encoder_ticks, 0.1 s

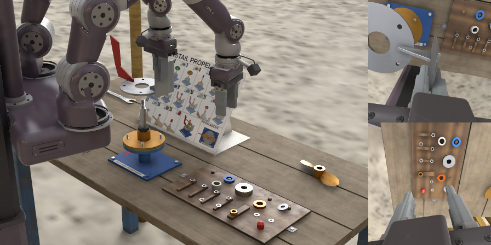R joints 1 14 36 84 0 45 -120, 463 -199 310, 1 1 -100, 88 48 1, 52. L joints -24 15 17 108 -1 41 40, 387 44 338, 0 2 -100, 26 -97 -2, 7. Torso joints 857. Base. Camera -367 -1419 945, 45 79 -42, 87 -50 0
2057,2213,2455,3007,2052,2559,687,52,1779,2216,2238,3274,2034,2515,2498,7,857,0,0,2048

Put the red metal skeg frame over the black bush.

2056,2212,2456,3008,2052,2558,689,52,1776,2217,2236,3272,2025,2522,2507,0,857,0,0,2049
